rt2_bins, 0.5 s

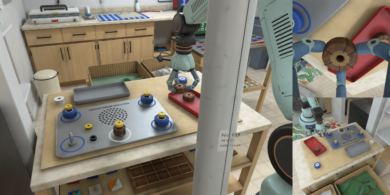R 448 155 125, -1 1 -100, 62 -78 -2, 50, tips 0 -36 139, 28 16 135, -27 15 133. Base. Camera -303 317 524, 86 -3 -50, -4 -100 0

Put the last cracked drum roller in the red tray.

0 161 59 90 128 127 77 191 128 128 128 128 128 128 128 128 128 128 128 128
